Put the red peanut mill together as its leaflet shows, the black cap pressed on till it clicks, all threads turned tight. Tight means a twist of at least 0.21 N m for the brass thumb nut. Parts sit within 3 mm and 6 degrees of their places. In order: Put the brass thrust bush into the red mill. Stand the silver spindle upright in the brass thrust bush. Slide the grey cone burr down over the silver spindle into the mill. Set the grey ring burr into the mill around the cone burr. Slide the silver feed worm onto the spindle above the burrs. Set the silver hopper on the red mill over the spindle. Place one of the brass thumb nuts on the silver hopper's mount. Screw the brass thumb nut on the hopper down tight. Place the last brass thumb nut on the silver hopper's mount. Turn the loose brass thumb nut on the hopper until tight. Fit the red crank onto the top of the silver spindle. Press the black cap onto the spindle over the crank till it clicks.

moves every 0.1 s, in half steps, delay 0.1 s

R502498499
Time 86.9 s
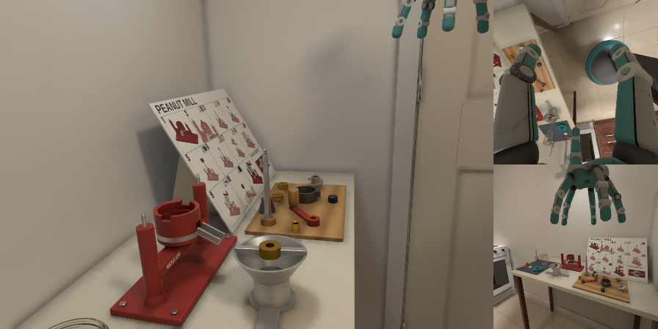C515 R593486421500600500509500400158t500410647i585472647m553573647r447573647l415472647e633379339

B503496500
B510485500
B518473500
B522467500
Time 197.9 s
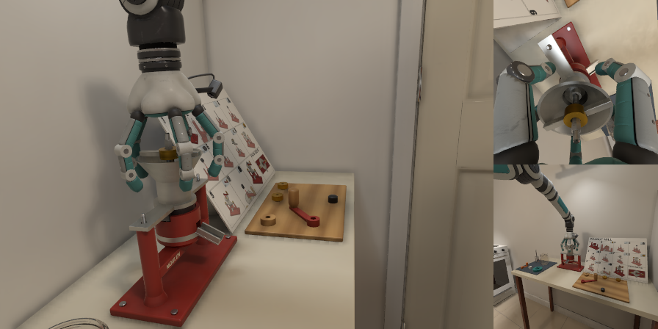C515 R468535379500600498485498401108t500437646i559481647m536550646r464550647l441481647e556426354

R502474499
R503454500i501500500
R505436503
R509426511500502500500
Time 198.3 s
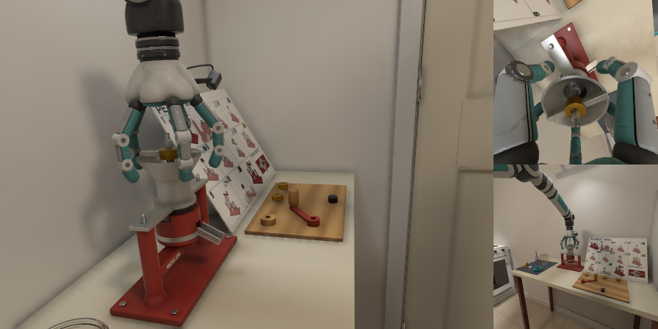C515 R468530379500600498485498401111t500436646i560480647m537551646r463551647l440480647e557424354

R523434533498506501500
R540454558495508504500
R553480576494512505500
R558502585493516504500
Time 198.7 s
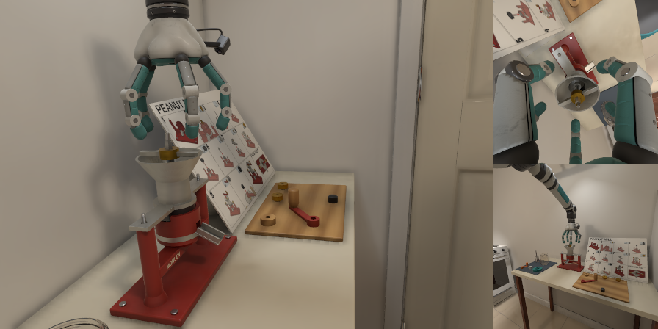C515 R473517386499600496481496402111t500436646i561480647m537551646r463551647l440480647e563415357

R558518585491518505500
R555528585491520505500
R557534583491520505500
R555538582490520506500
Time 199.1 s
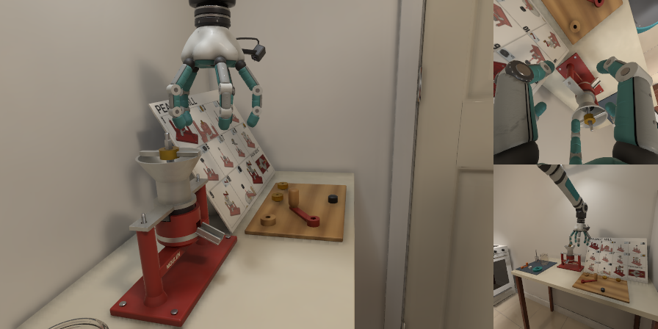C515 R485520404494599490468489406111t500436646i561480647m537551646r463551647l440480647e569413366

R555542579490522506500
R554546578490522504500
R553548576490520504500
R551552574490520504500
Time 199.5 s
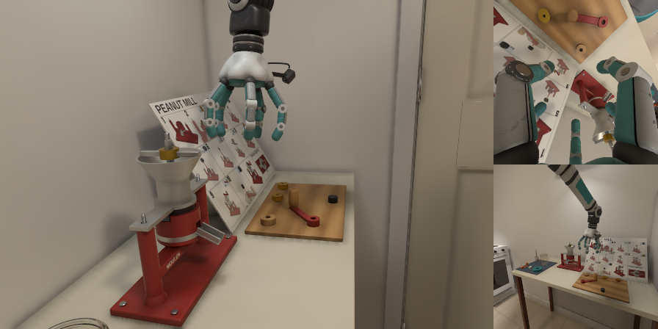C515 R496530422488598483454480413111t500436646i561480647m537551646r463551647l440480647e573417378

R549554571490518504500
R549558569491516505500
R547562563494512502500
R539562554496510501500
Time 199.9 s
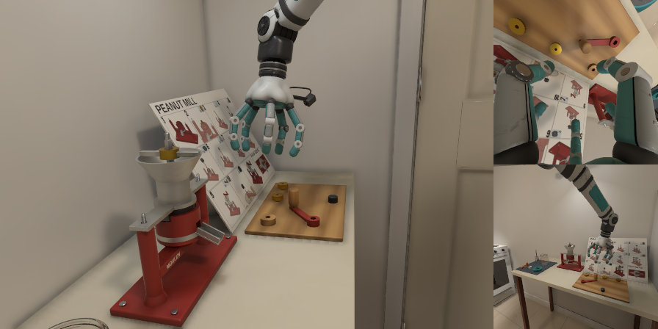C515 R506541437483596478445472422111t500436646i561480647m537551646r463551647l440480647e577427390

R526548536
R514532517
R505514503
R502504499
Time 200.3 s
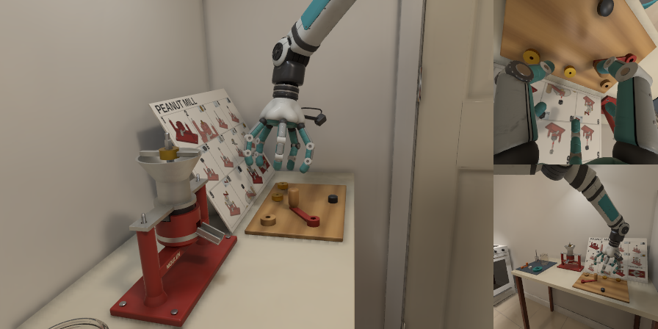C515 R513553447481595476440469426111t500436646i561480647m537551646r463551647l440480647e579437397

hold
hold
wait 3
R502496496
hold
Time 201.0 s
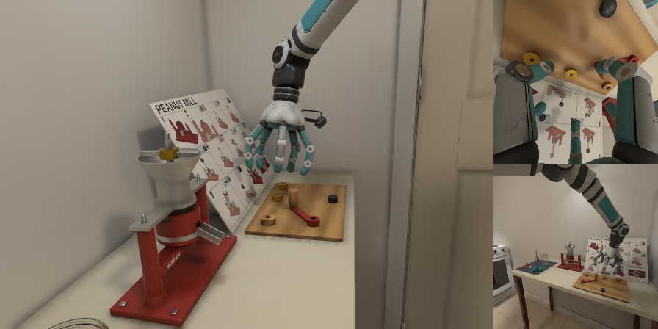C515 R513555448481595476440470426111t500436646i561480647m537551646r463551647l440480647e579438397

hold
hold
Rt500503502i499501501m499499501r501499501l501500501
Rt500522506i493503504m495493505r505495504l506503504
Rt500546504i480509508m487482509r513485508l520510508
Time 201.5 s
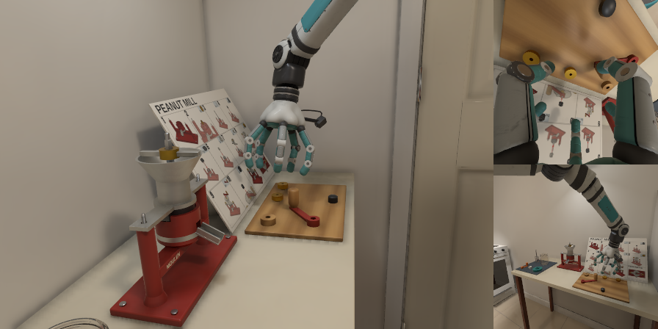C515 R513555447481595476440470426109t500438648i560481647m537551647r463551647l440481647e579438397

Rt500565494i471513508m481475508r521475508l528515508
Rt500566479i474512505m483478504r522473504l525514505
Rt500543480i483508501m489486501r513485501
Rt500521487i494503500m496494500r505494500l506503500
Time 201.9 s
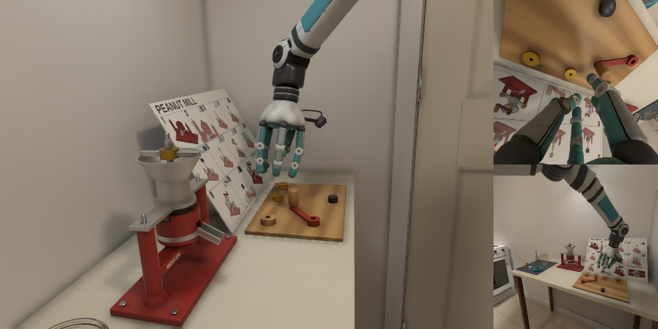C515 R513555447481595476440470426037t500511640i535493657m520529656r483528656l464494657e579438397

Rt500505497i492503499m497496500r503496499l508503499
Rt500504496i494502499m496495499
R502508499
R503532497r501499500
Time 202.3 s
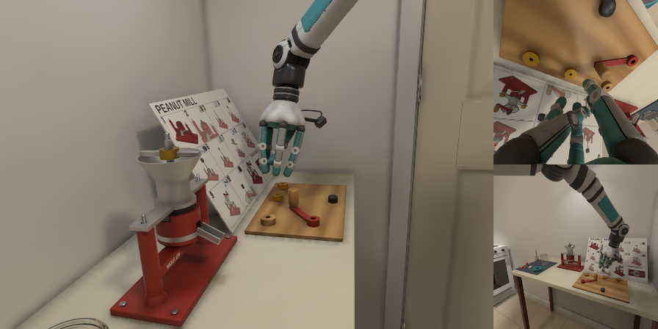C515 R513555447481595476440470426036t500524631i527496656m516523656r487523655l472498656e579438397

R502550496t500501500
R500552497498500501500
R502544499
R503534500
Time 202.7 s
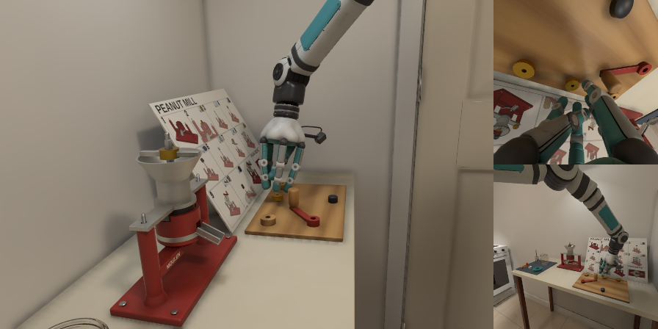C515 R512565447481595475441469426035t500526630i526496655m514521655r487522655l474498656e577445398

R503520497
hold
R502498499
hold
hold
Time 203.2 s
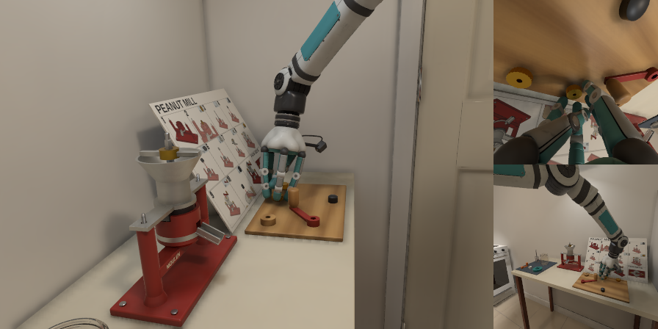C515 R513570447480595476441469426035t500526630i526496655m514521655r487522655l474498656e577449399

Ri502495500l499494501
Ri492498498l508497498
Rl509497498
Rl508500498
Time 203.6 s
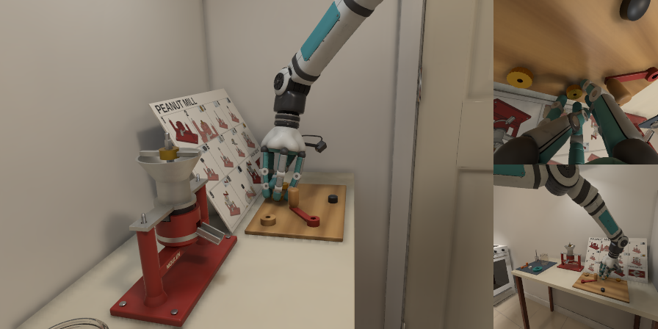C515 R513570447481595476441469426035t500526630i523493655m514521655r487522655l478495655e577449399

Ri493502498l508501498
Rl508500498
hold
Ri493501498
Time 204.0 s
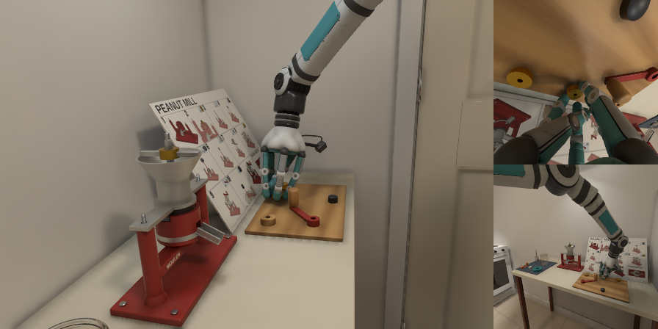C515 R513570447481595476441469426035t500526630i521494654m514521655r487522655l481494655e577449399

Rl506500498
Ri492500497l506501498
hold
hold
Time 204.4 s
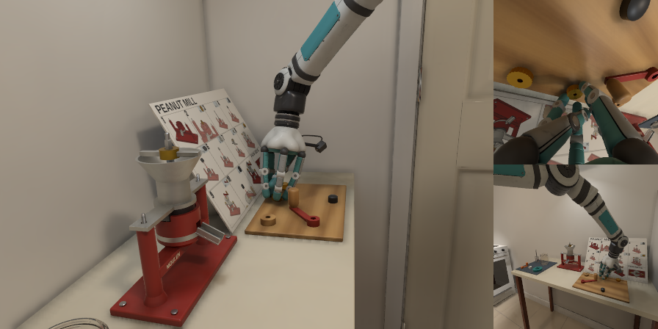C515 R513570447481595476441469426035t500526630i520494654m514521655r487522655l480494655e577449399

R499476493
R494452487
R478436472502494499500
R464432452502488499500
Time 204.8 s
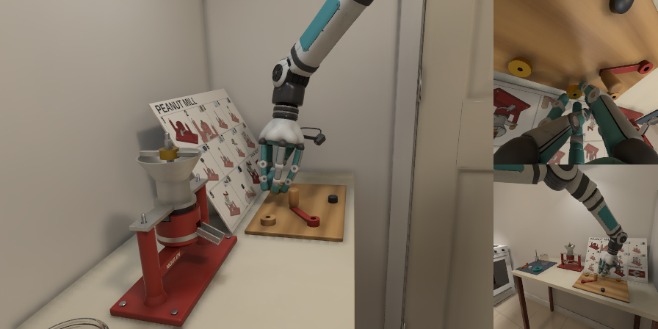C515 R511563445481595476441469426035t500526630i520494654m514521655r487522655l480494655e577445398

R453430440500482500500
R451434437500478500500
R448438434500476500500
R447440432500476500500
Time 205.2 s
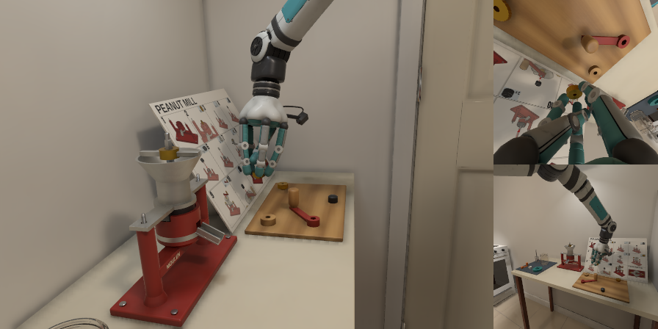C515 R500549432485595474452470417035t500526630i520494654m514521655r487522655l480494655e573435390

R447444432500474500500
R445446431500474500500
R445450428498476501500
R444454427498478501500
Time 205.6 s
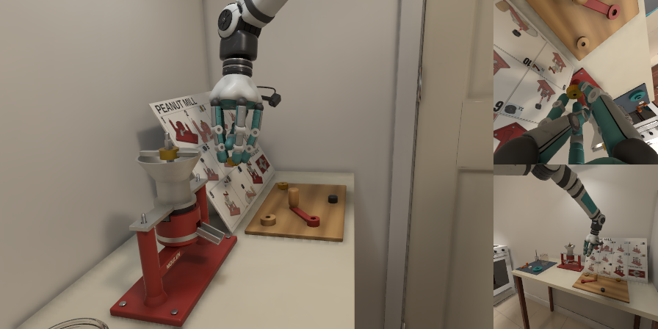C515 R488537417490595472469470410035t500526630i520494654m514521655r487522655l480494655e568430382

R445462428497482500500
R448472434497486500500
R462484451
R479494470
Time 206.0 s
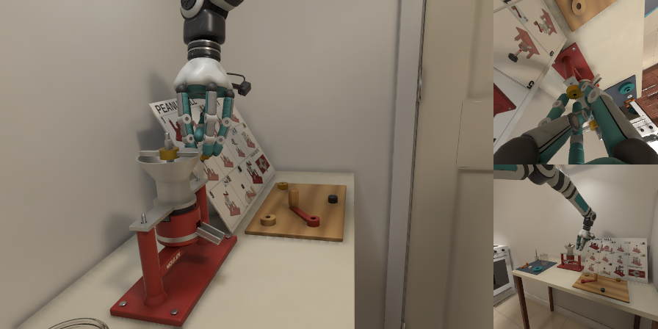C515 R476530402494595470481469407035t500526630i520494654m514521655r487522655l480494655e562431374

R493498485
hold
hold
hold
hold
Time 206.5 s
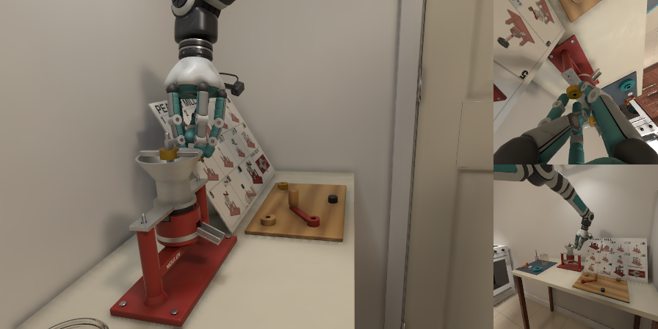C515 R474530400494595469481469407035t500526630i520494654m514521655r487522655l480494655e561432372

R503498500
R503500500
hold
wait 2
R504510499500500506500
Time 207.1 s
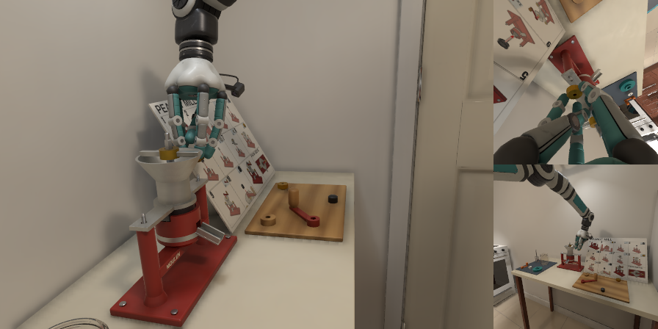C515 R474530400494595469481469407035t500526630i520494654m514521655r487522655l480494655e560432372

R506524500498500510500
R506524500498500507500
R503518500
R502514499498500501500
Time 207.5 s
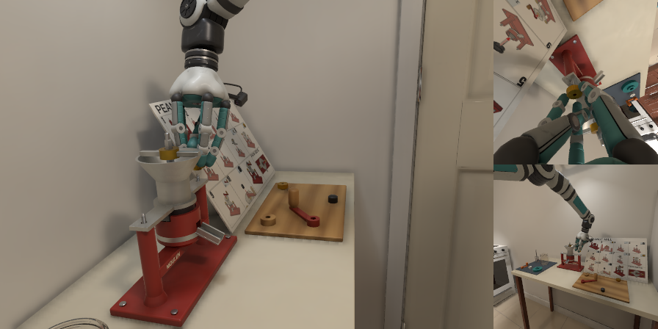C515 R474535400490594468482467407035t500526630i520494654m514521655r487522655l480494655e561432373

R503510497
R503510497
R502510499
hold
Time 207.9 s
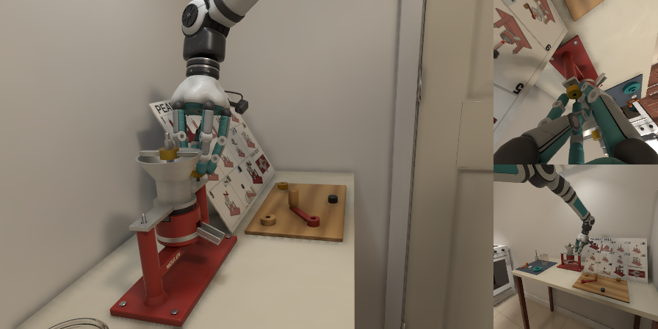C515 R474538400489594468482466408035t500526630i520494654m514521655r487522655l480494655e561434374

hold
hold
Ri503499500m502502500l497499500
hold
Ri502498500l498498500
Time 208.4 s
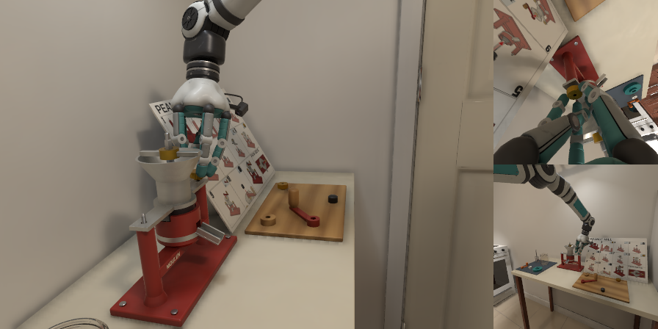C515 R474539400489594468482466408035t500526630i520494654m514521655r487522655l480494655e560435374

Ri502498500m502502500l498498500
R503498497i503498500m502502500l497498500
Ri503499500m502502500
Ri503499500m502502500l497499500
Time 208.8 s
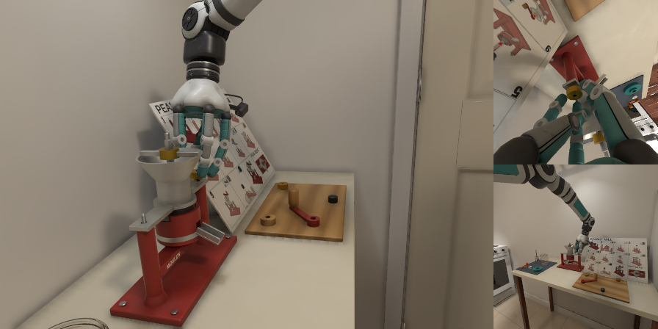C515 R474539400489594468482466408038t500526630i523492653m517524655r487522655l477492654e560435374

Ri503499500m502502500l497499500
Ri503499500m502502500l497499500
Ri503499500m502502500l497499500
Ri503499500m502502500l497499500
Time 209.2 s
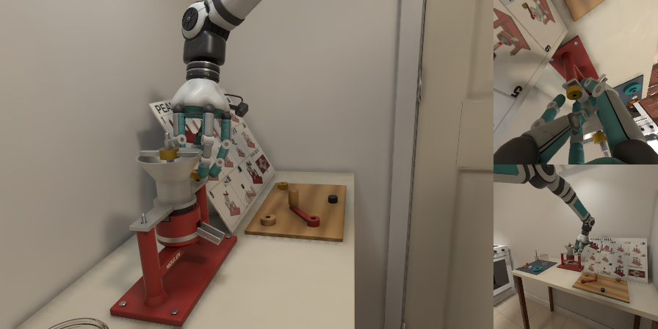C515 R474539400489594468482466408040t500526630i527491653m519526655r487522655l473491654e560435374

Ri503499500m502503500l497499500
R502498499501496502500i508498499m505507499l492497499
R497502503505474506500i508498499m505507499l492497499
R493506504509452511500i508498499m505507499l492497499
